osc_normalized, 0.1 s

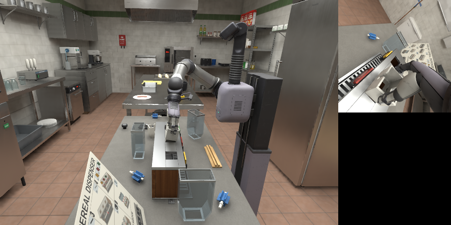R 395 240 216, 13 -8 -99, -1 100 -8, 67, tips 12 -2 105, 20 79 107, 5 77 106, -8 36 47. Base. Camera 435 1031 563, -2 -94 -33, -100 2 2

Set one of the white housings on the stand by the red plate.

[0.017, -0.014, -0.015, 0.035, 0.051, 0.000, -0.29, 0.009, -0.004, -0.003, 0.006, 0.003, -0.003, -0.006, 0.008, 0.000, 0.000, 0.000, 0.000, 0.000, 0.000, 0.000]
